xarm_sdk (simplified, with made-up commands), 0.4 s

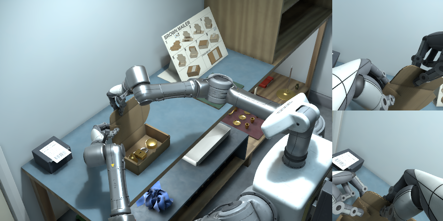R 774 35 225, -1 0 -100, 100 2 -1, 0, tips 17 39 135, 26 52 135, 8 52 134, -11 47 60. L 766 75 161, -2 -91 -40, -100 1 2, 2, tips 17 -42 133, 25 -60 134, 6 -60 133, -11 -46 62. Base. Camera -194 887 1289, 49 -59 -64, -78 -63 -2
right.set_servo_cartesian([774.4, 34.9, 224.5, -179.4, -0.2, 91.0])
right.set_gripper_position(0)
right.move_thumb(16.6, 39.2, 134.6)
right.move_index(26.4, 51.6, 134.8)
right.move_middle(7.9, 52.3, 134.0)
right.move_ring(-10.7, 47.0, 60.2)
left.set_servo_cartesian([766.2, 74.6, 160.9, 177.0, -66.2, -87.9])
left.set_gripper_position(12)
left.move_thumb(17.3, -42.4, 132.6)
left.move_index(25.1, -60.3, 133.7)
left.move_middle(6.1, -59.9, 133.0)
left.move_ring(-10.8, -46.1, 61.8)
base.move(0.0, 0.0, 0.0)

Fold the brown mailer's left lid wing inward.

right.set_servo_cartesian([773.6, 35.0, 216.3, -179.0, 0.0, 91.2])
right.set_gripper_position(5)
right.move_thumb(20.7, 73.4, 119.4)
right.move_index(20.9, 38.3, 128.1)
right.move_middle(5.7, 40.4, 127.0)
right.move_ring(-10.6, 47.0, 60.2)
left.set_servo_cartesian([765.2, 75.5, 160.3, 176.9, -66.2, -87.7])
left.set_gripper_position(0)
left.move_thumb(17.4, -42.0, 132.1)
left.move_index(24.5, -60.4, 133.6)
left.move_middle(7.3, -60.0, 133.1)
left.move_ring(-10.8, -45.9, 61.6)
base.move(-0.1, 0.0, 0.0)
